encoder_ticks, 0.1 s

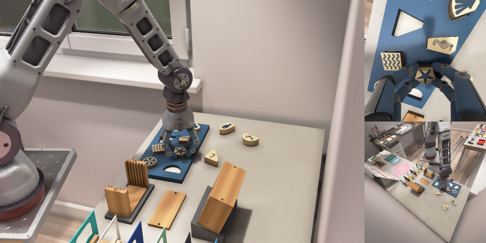R joints -34 36 117 1 27 20, 700 276 32, -1 0 -100, 97 23 -1, 24, tips 19 -20 147, 18 20 146, -18 20 146, -18 -20 146. Torso joints 360. Base. Camera 847 -755 785, -11 84 -53, 99 9 -6
1658,2456,3381,2059,2357,2276,24,19,-20,147,18,20,146,-18,20,146,-18,-20,146,360,0,0,2048

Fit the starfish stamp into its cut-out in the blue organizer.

1658,2456,3382,2059,2357,2277,26,19,-21,146,18,21,146,-18,21,146,-18,-20,146,360,0,0,2048
